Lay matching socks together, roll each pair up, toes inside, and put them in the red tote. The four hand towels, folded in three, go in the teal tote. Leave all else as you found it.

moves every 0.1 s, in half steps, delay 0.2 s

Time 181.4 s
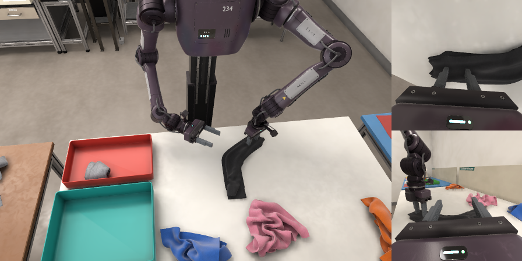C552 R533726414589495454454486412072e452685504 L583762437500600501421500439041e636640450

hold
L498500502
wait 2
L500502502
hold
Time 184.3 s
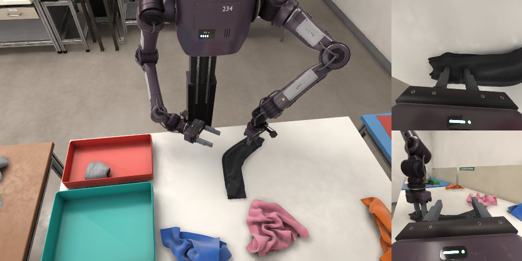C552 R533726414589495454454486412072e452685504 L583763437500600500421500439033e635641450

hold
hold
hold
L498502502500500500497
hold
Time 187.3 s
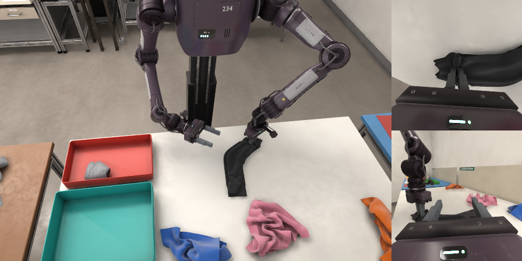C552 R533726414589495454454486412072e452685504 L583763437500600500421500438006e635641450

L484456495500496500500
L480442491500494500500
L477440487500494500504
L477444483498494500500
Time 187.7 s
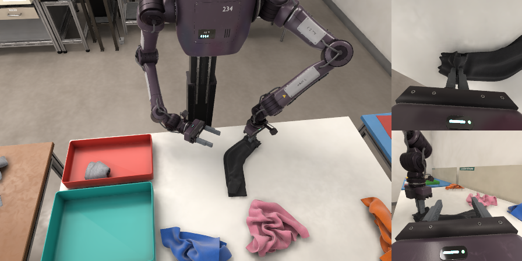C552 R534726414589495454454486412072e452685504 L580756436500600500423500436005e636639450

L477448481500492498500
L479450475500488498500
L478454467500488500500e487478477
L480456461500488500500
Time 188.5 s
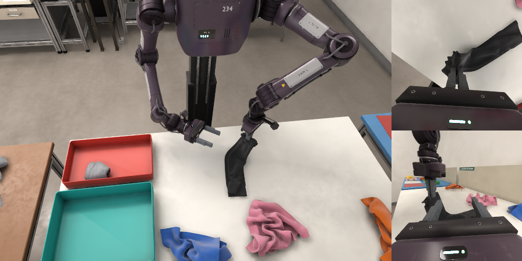C552 R533726414589495454454486412072e452685504 L571734422500600500433500425005e633630443

L475466451500486500500
L472466453500484500500
L470466454500482498500
L470470458500482498500
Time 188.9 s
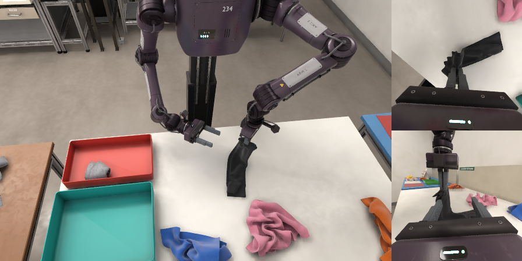C552 R533726414589495454454486412072e452685504 L566726410500600500442500418005e629627438

L474476465498484500500
L481482475498488500500
L489490489
hold
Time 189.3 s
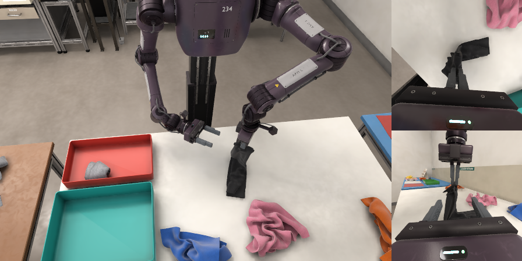C552 R533726414589495454454486412072e452685504 L560721401500600500453500412005e622626433

hold
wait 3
L502500502
hold
hold
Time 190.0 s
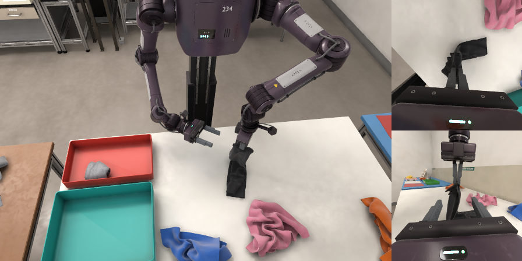C552 R533726414589495454454486412072e452685504 L560720400500600500454500411005e621625432

hold
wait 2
R518498497502500498512
R538498490504500498500
R555496483506500498500
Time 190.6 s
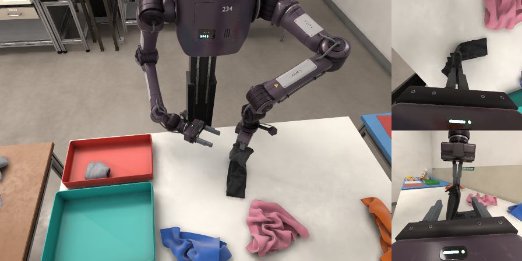C552 R534726413589495454454486412072e453685504 L560720400500600500454500411005e621625432

R563496479508500496500 L500498502
R561498479
R555496477504500498500
R549496477502500500500
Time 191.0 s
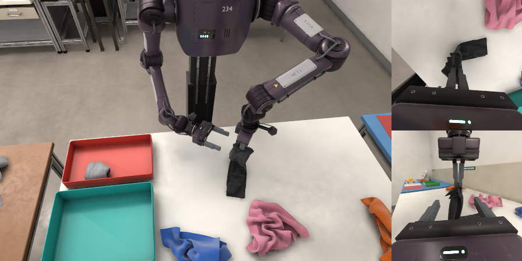C552 R544726410589495454454491412084e459687501 L560720400500600500454500411005e621625432

R545496476
R539496476
R533496476
R523496481
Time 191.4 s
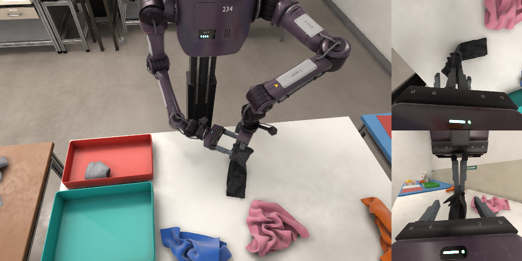C552 R556725405589495454454493412084e466689495 L560720400500600500454500411005e621625432

R513496487
hold
R500498502
hold
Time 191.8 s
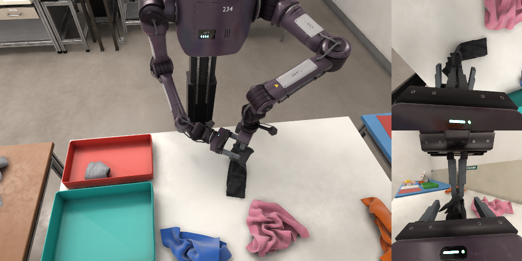C552 R562725400589495454454493412084e470690491 L560720400500600500454500411005e621625432

hold
R498500502500500500497
hold
hold
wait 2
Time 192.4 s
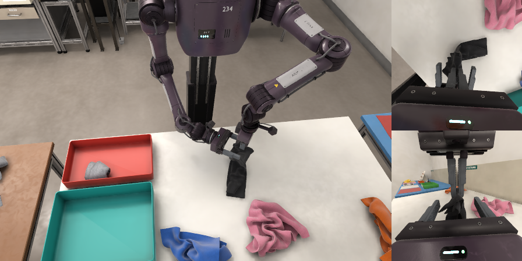C552 R562725400589495454454493412084e470690491 L560720400500600500454500411005e621625432

R500498502500500500497
hold
R498498502500500500497
R498498502
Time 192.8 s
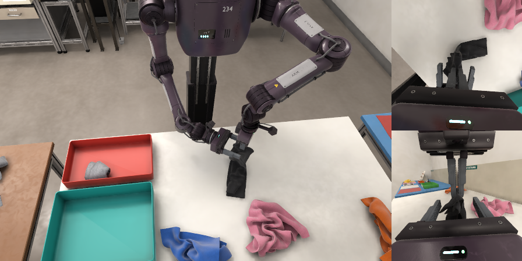C552 R562725400589495454454493412078e470690491 L560720400500600500454500411005e621625432

R498498502500500500497
hold
R500498502500500498497
hold
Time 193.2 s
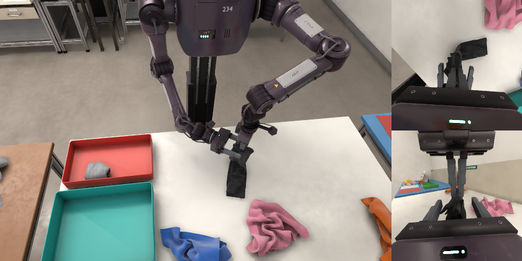C552 R562724400589495454454493412072e470690491 L560720400500600500454500411005e621625432

R498498502500500500497
hold
R498500502498500500497
hold
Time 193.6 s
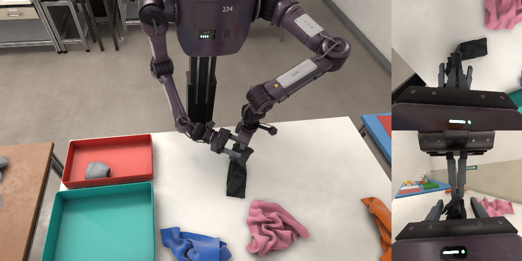C552 R562724400589495454454493412066e471690491 L560720400500600500454500411005e621625432

R500498500500500500497
hold
R498498502500500500497
hold
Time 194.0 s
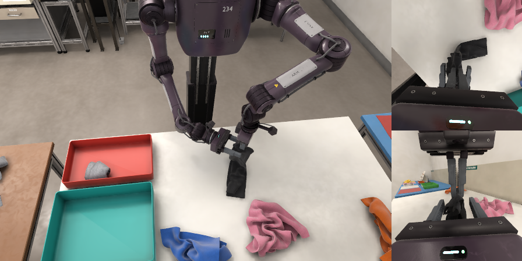C552 R562725400589495454454493412060e471690491 L560720400500600500454500411005e621625432

R498498502500500500497
hold
R498498502500500500497
hold
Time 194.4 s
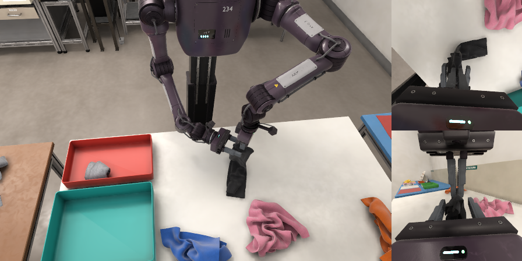C552 R562724400589495454454493412054e470690491 L560720400500600500454500411005e621625432

R500500502500500500497
hold
R498498502500500500497
R498498502
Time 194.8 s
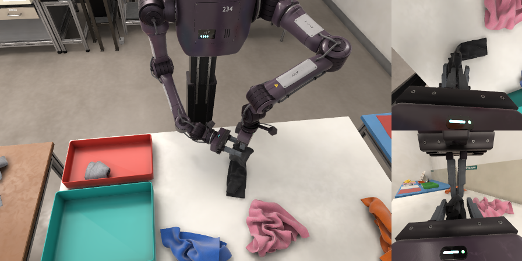C552 R562725400589495454454493412048e471690491 L560720400500600500454500411005e621625432

R498498502500500500497
hold
R500498502500500500497
hold
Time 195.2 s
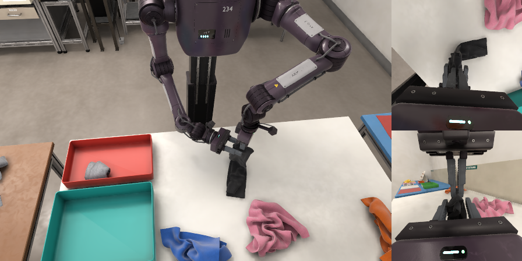C552 R562724400589495454454493412042e470690491 L560720400500600500454500411005e621625432

R498500502500500500497
hold
R498498502498500500497
hold
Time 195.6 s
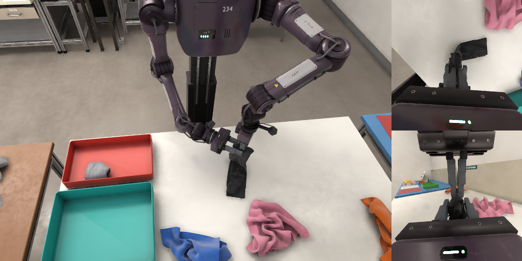C552 R562724400589495454454493412036e471690491 L560720400500600500454500411005e621625432

R500498502500500500497
hold
R498498502500500498497
hold
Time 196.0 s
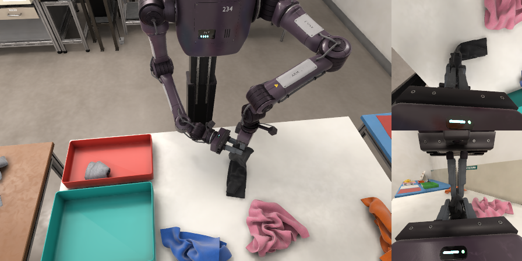C552 R562724400589495454454493412030e471690491 L560720400500600500454500411005e621625432

R498500502500500500497
hold
R500498502500500500497
hold
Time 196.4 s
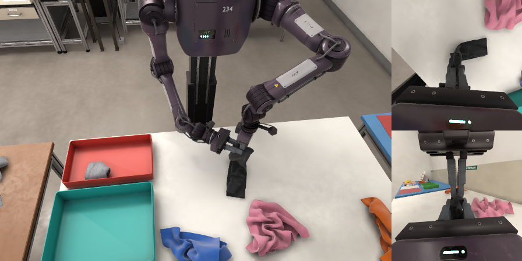C552 R562725400589495454454493412025e471690491 L560720400500600500454500411005e621625432

R498498502500500500497
R498498502
R498498502500500500497
hold
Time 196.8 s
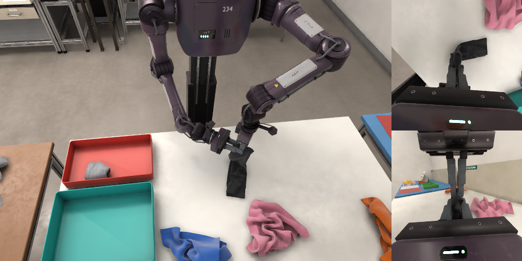C552 R562725400589495454454493412019e471690491 L560720400500600500454500411005e621625432

R500498502500500500497
hold
R500498502498500500497
hold
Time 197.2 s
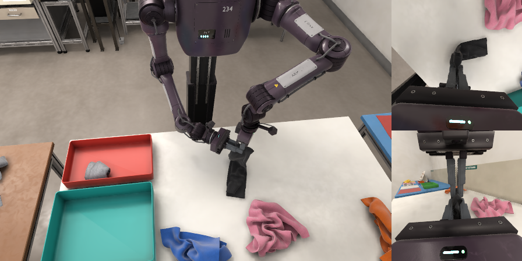C552 R562725400589495454454493412013e471690491 L560720400500600500454500411005e621625432

R498498502500500500497
hold
R500498504
hold
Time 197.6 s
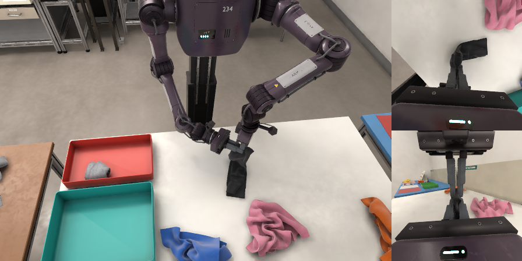C552 R562725400589495454454493412009e471690491 L560720400500600500454500411005e621625432

R500498504500498498497
R500498502500498498506 L498500502500500500525
R500498502500500500506
hold
hold
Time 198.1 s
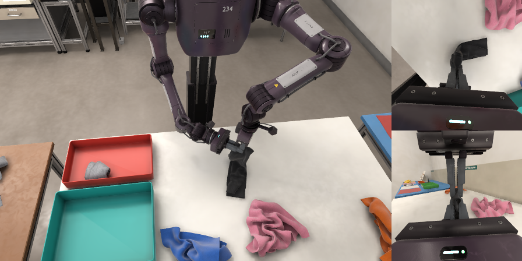C552 R562725400589495454454493412008e471690491 L560720400501600500454500411005e620625432

R498498502500500500506
hold
hold
hold
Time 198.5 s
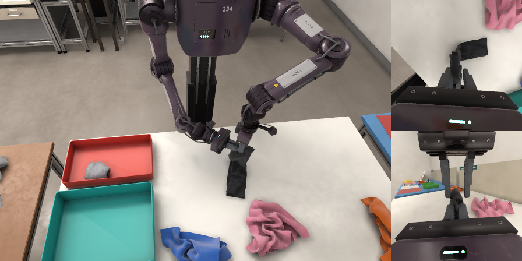C552 R562724400589495454454493412008e471690491 L560720400500600500454500411030e620625432

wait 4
L498498502
hold
hold
L506480496502500506500
L516462491505498510500
L531462486505490514500e537480524
L545468484505482516500e546484534
L555474481505476518500e550492541
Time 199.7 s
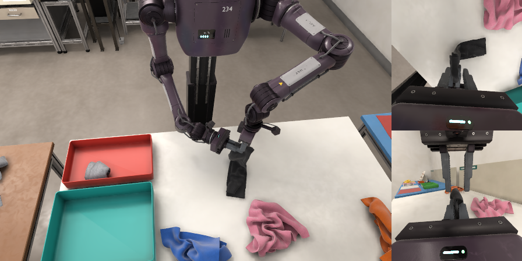C552 R562724400589495454454493412008e471690491 L561716399497600502455500411030e624624434

L561478485505474518500e548498544
L567482487505474518500e546496546
L571484486505474518500
L579486488505474516500
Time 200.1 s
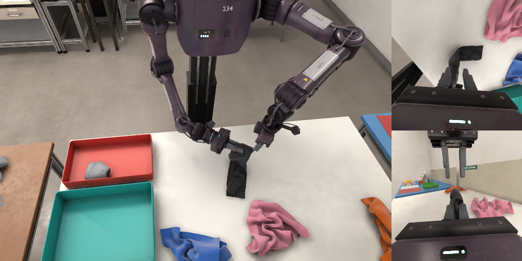C552 R562725400589495454454493412008e471690491 L575710395481598504472498404030e637621446

L584490492505476516500
L572494496503480514500
L554496497503486510500
L528498499502492504500
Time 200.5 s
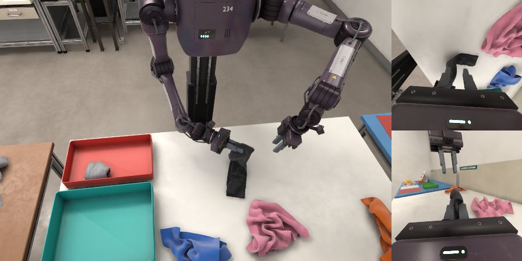C552 R562724400589495454454493412008e471690491 L591708392470595503489499401030e644621455

hold
hold
hold
hold
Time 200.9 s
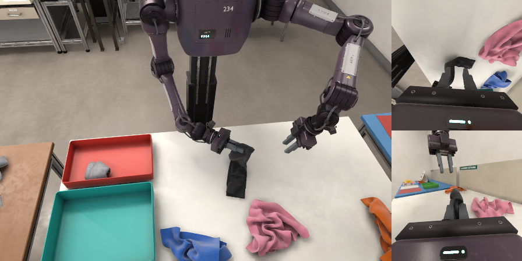C552 R562725400589495454454493412008e471690491 L599708392465594501496500400030e646621458

hold
R498496502492500502500
R498494500484500507500
R498492498479500513500
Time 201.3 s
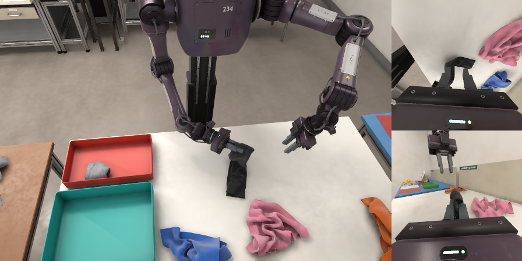C552 R562724400589495454454491412008e470690491 L599708392465594501496500400030e646621458

R498490498473500515500
R496490498469500518500
R498490498469500518500
R498490498469500518500
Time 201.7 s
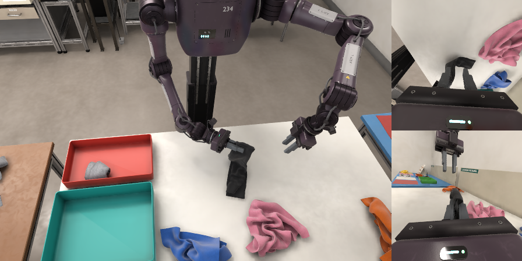C552 R562723399589496455456472415008e469690490 L599708392466594501496500400030e646621458

R498490496469500518500
R498488496469500518500
R498490498469498518500
R498490498469498518500
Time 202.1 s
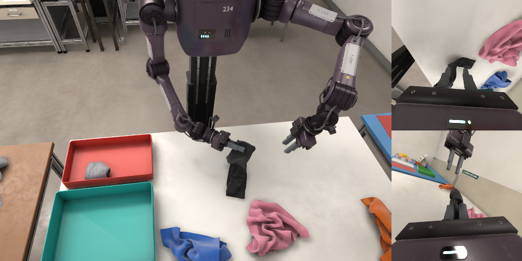C552 R562721398590497456461447425008e465690489 L599708392466594501496500400030e646621458

R498488498469500516500
R498488498469500516500e481500487
R498490498469500518500e479500485
R496490496469500518500
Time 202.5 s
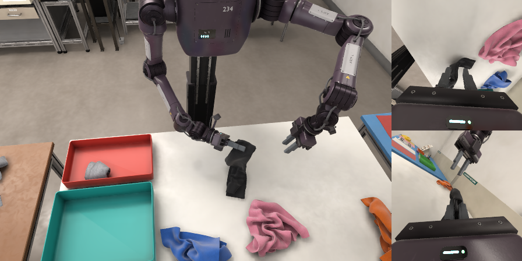C552 R562719397590498457470426440008e462690487 L599708392466594501496500400030e646621458

R498490498469498516500
R498490500469498516500
R498488498469500518500
R498490496469498518500
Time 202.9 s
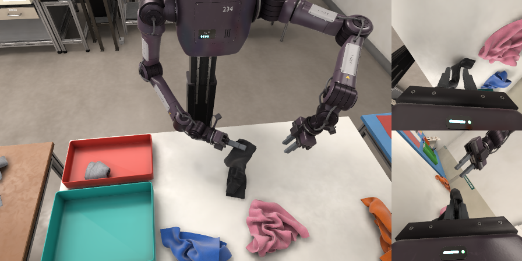C552 R562717396591499458481411460008e458690484 L599708392466594501496500400030e646621458

R498490498469498516500
R498490498469498516500
R498488498469498516500
R498488496469498516500
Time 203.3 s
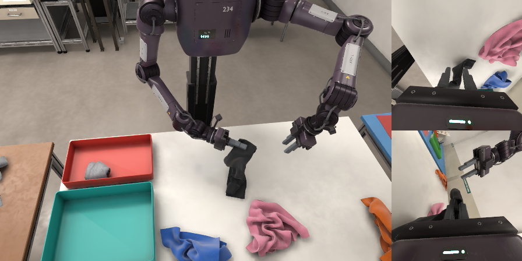C552 R562715396591501459493402482008e455690482 L599708392466594501496500400030e646621458

R498490498469498516500
R498490498469498516500
R498490498469498518500
R498490498469498518500
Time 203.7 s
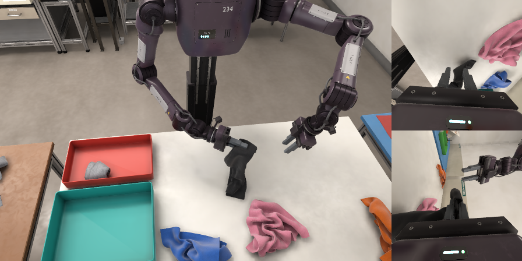C552 R562713395592502460505400506008e452689479 L599708392466594501496500400030e646621458

R496488498469498516500
R496488498469498516500
R498490498469498516500
R498488498467496516500
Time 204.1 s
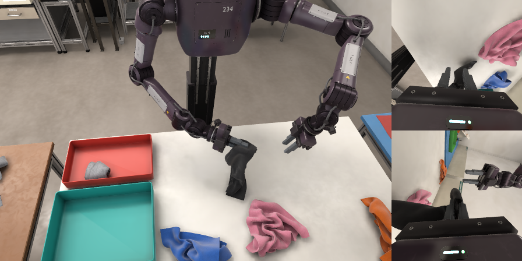C552 R562711394592504461517406530008e449688476 L599708392466594501496500400030e646621458

R498486498467496516500
R498486496469498514500
R498490498469498514500
R498492498469496516500
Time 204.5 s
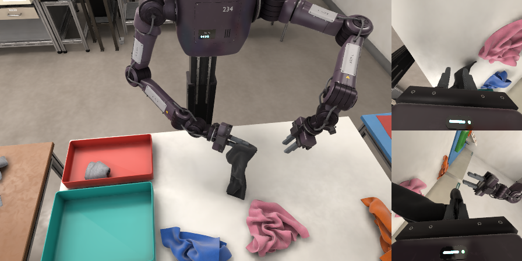C552 R562709393592505462526419552008e446687472 L599708392466594501496500400030e646621458

R498492498469496516500
R496496498469496516500
R496498500469496516500
R498498502467496516500
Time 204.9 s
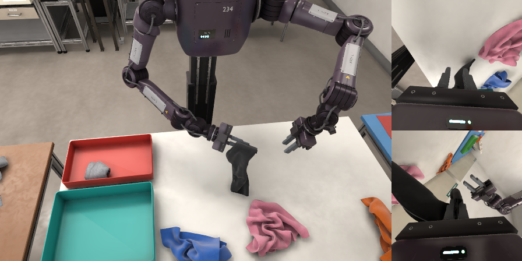C552 R562707392592507463534440572008e443685468 L599708392466594501496500400030e646621458

R496500502467496516500
R496500500469494514500
R496498500469494514500
R496500502469496516500
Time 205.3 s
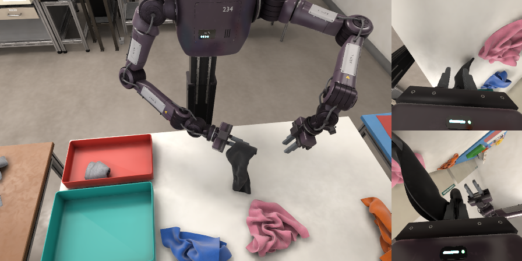C552 R562707392593509464537461584008e441684466 L599708392466594501496500400030e646621459

R496498500469496516500
R496498502469494514500
R496498500469494514500
R496500500469494514500e491488476
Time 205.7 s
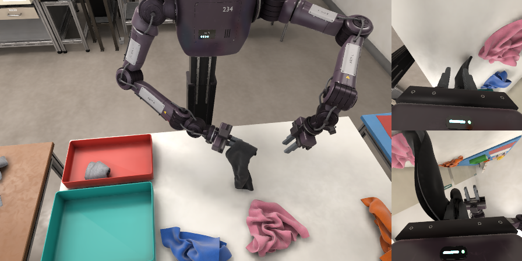C552 R562707391593510465536486592008e439683462 L599708392466594501496500400030e646621459

R498500502467494514500
R496500500467494516500
R496498500469494516500
R496498500469494514500
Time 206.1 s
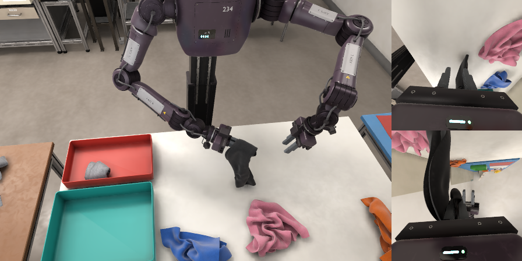C552 R562708391594512467532513594008e437680458 L599708392466594501496500400030e646621459

R496498502469494514500
R496498502467494514500
R498498502467494514500
R498500500469492512500
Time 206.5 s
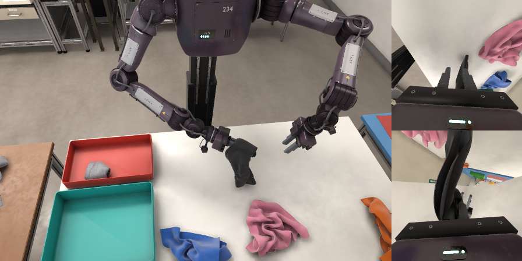C552 R561708391594514468525539589008e435678455 L599708392466594501496500400030e646621459

R496500500469492512500
R496500500469494514500
R496498500469494514500
R496498502467492514500
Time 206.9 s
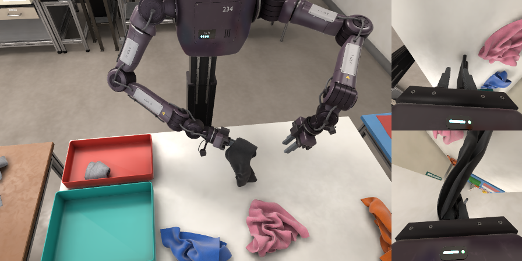C552 R561708390594515469515561577008e434676452 L599708392466594501496500400030e646621459

R496498502467492514500
R496500502469492514500
R498498500469492512500
R498498500469492512500
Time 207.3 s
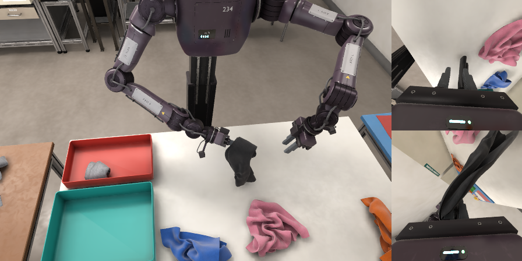C552 R561708390594518470504580560008e432674449 L599708392466594501496500400030e646621459

R496498500467492512500
R496500502467492512500
R496498500469492512500
R496498500474492509500
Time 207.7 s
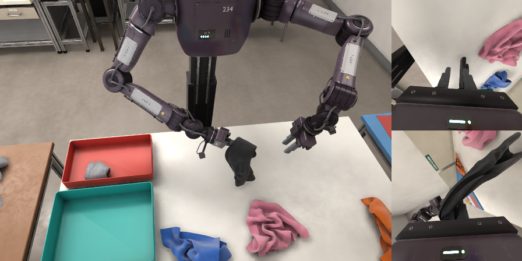C552 R560708390594519472492593536008e431672446 L599708392466594501496500400030e646621459

R498498502482496507500
R498500502492498504500
hold
hold
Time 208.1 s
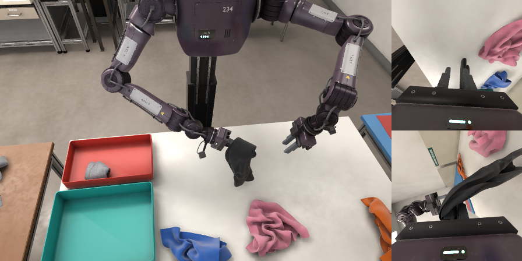C552 R560708390594521473485596522008e431670444 L599708392466594501496500400030e646621459

R498498502498500500500
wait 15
R498496502496500494500
R498494502489498487500
R498492502483498481500
